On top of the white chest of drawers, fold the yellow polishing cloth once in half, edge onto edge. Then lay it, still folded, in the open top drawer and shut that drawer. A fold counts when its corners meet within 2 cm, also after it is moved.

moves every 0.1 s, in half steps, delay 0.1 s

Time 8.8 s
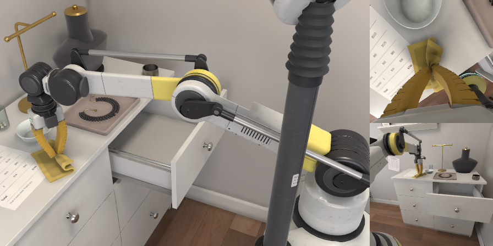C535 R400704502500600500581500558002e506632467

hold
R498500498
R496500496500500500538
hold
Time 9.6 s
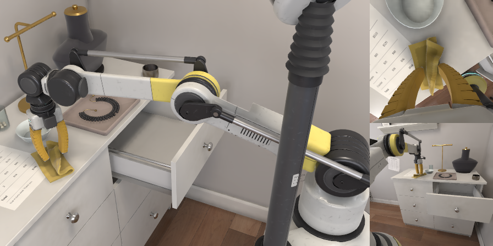C535 R400704501500600500581500558038e506633467

R498500500500500500515
R494500497500500502500
R491500493
R487496489502500504500
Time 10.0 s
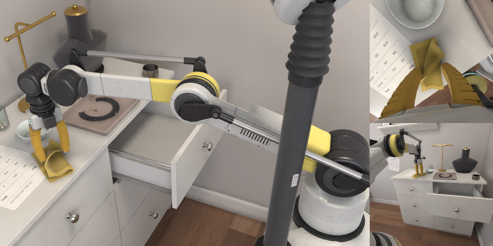C535 R399704501499600500581500558054e505633467

R482494488503500506500
R487486489
R493478495500500504497
R507472505500500500500
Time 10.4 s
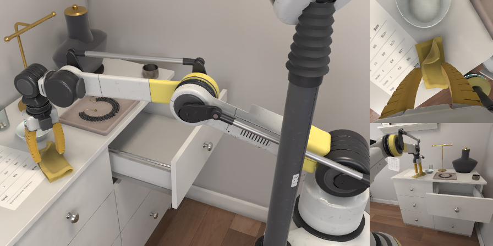C535 R396702499496600502581502558054e505633465

R519470512500500496492
R526478517497500494500
R524488515497500494500
R517494510
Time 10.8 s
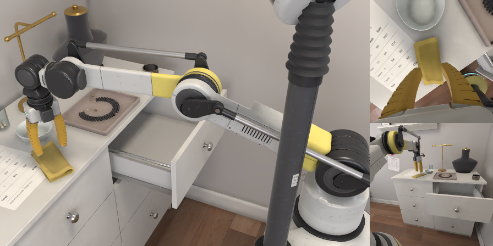C535 R399697501498600501581501558054e506629466

R511498505
R506500503
hold
hold
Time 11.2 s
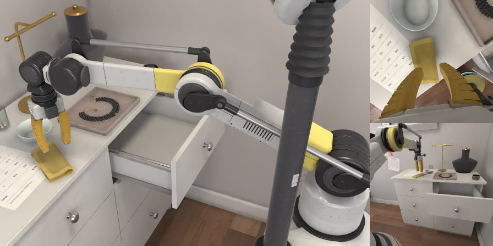C535 R402696502499600500581500558046e508627467

hold
hold
hold
R502518500500502498500
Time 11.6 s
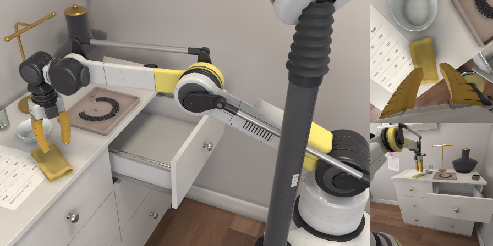C535 R402696503500600500581500558046e508627467

R504534502
R506544503500504500500
R508542503500504500500
R504534502500504500500
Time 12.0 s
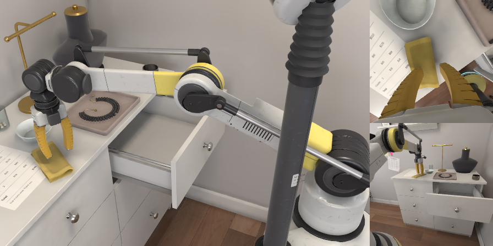C535 R403703503500600500582500557046e508627467

R500526500
R500520500
R500516500500500500487
R500510500
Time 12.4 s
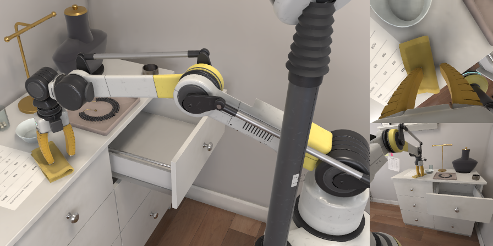C535 R403708503500600500583500556046e507628467

R498506500500500498476
R496506496
R491504495500500500481
R489502493
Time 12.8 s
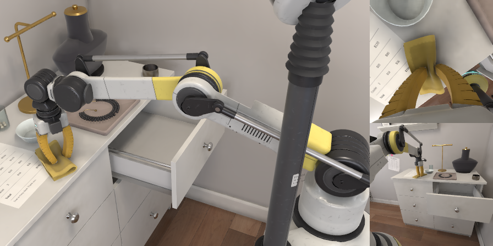C535 R403709503501600500583499556018e507630467

R489504493500500500494
R487504491
R487502491
R489502493
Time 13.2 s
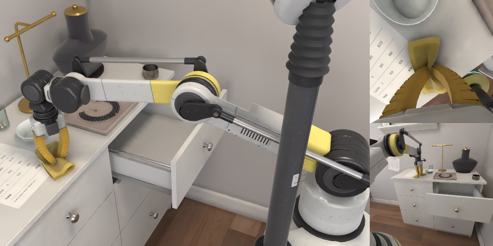C535 R401709501500600500583500555006e506633467

R493502495
R496502496500500502500
R496502496
hold
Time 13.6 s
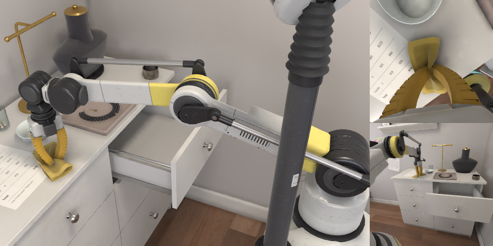C535 R399709500500600500583500555006e505635466

hold
hold
R500482500
R500460500
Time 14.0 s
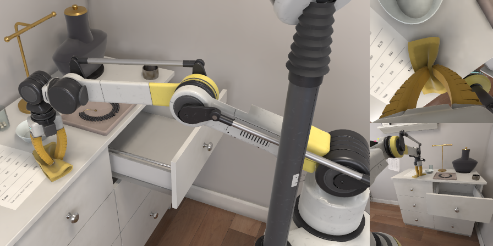C535 R399709500500600500583500555006e505634466

R502442498
R504434496
R509424495
R515418494
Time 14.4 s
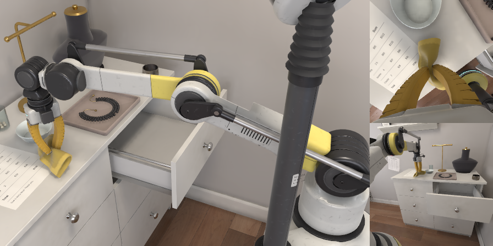C535 R400696500500600500583500555006e506631466

R515432494
R509450495
R504476498
hold
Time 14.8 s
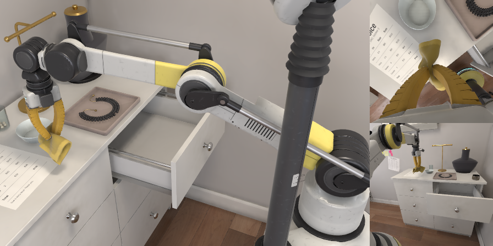C535 R402683499500600500583500555006e508624465

hold
hold
hold
hold
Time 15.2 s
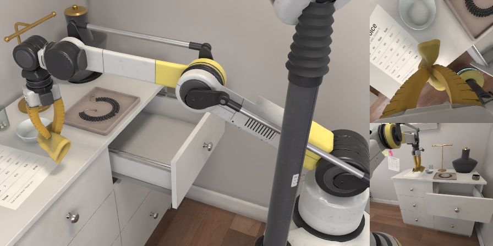C535 R402683499500600500583500555006e509623465

hold
hold
hold
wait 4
R518500514500496500500
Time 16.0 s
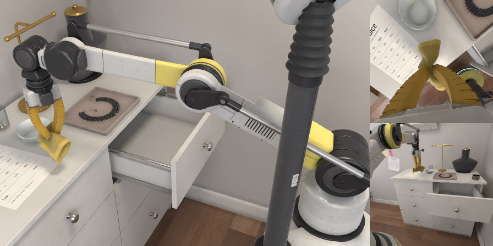C535 R402683499500600500583500555006e509623465

R538502530500492498500
R560500547500488498500
R573502558500484500500
R584502567500482500500
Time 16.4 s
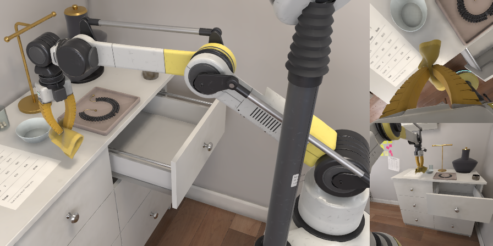C535 R411683506500600500579500561006e514614467

R587500570500482498490
R582502569500482498500
R584502569500482498500
R586502569502482498500
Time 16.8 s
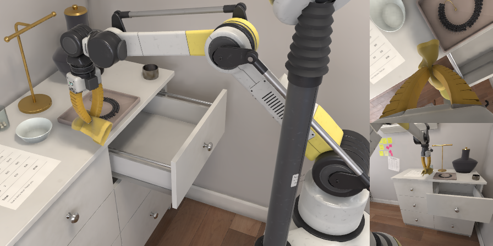C535 R432684523499600500569501572004e528599472

R584502569502482498500
R584502569500482498500
R584502569500482498500
R584502569500482498500
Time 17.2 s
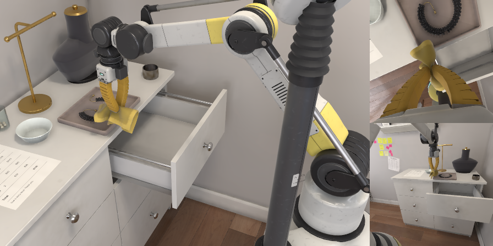C535 R448685536500600500560500580002e535594475

R584504569500482498500
R582512569502482500500
R580524567502482500500
R574544562502484498500
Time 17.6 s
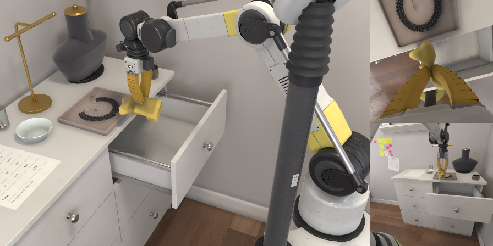C535 R466687551499600500549500587002e544591479

R559564554500488498500
R543586543
R530598535
R517602524
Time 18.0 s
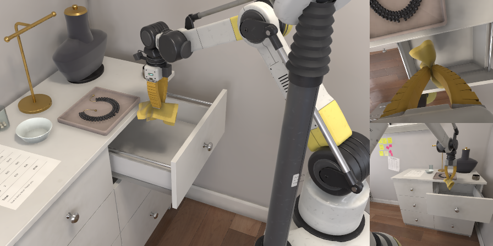C535 R478702561500600500542500591002e546594487

R510604519
R508608517
R508604515
R508604517
